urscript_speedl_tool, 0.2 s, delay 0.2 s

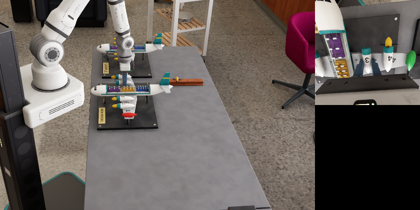R -116 980 1668, 0 100 1, -12 -1 99, 22. Base. Camera 1073, 3 55 83, 100 -5 0

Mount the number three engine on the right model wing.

speedl(in_tool([0.000, 0.000, 0.000, 0.00, 0.00, 0.00]), a=5)
rq_move(177)
set_base([0.000, 0.000, 0.00])
